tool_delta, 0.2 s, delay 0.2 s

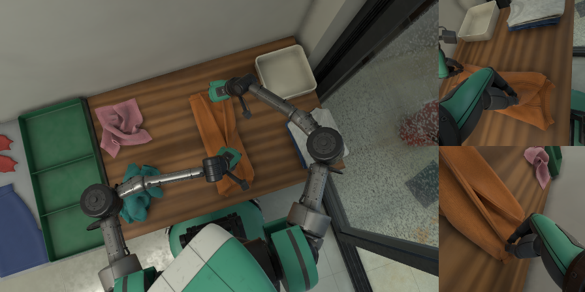R 9 1126 395, 10 93 36, -96 18 -21, 0, tips 14 37 126, 17 50 125, 6 45 63, -10 43 56, -22 41 51. L 44 1069 97, -4 96 -28, -54 -25 -80, 0, tips 14 -39 126, 16 -53 126, 7 -45 63, -10 -43 56, -22 -42 51. Base. Camera 1164, 0 99 17, 100 0 0

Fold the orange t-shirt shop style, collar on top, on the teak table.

R501503504500499500500t503521493i503483493m500500500r500500500l501499500 L481507531499501493500t503479493i504520492m500500500r500500500l500500501
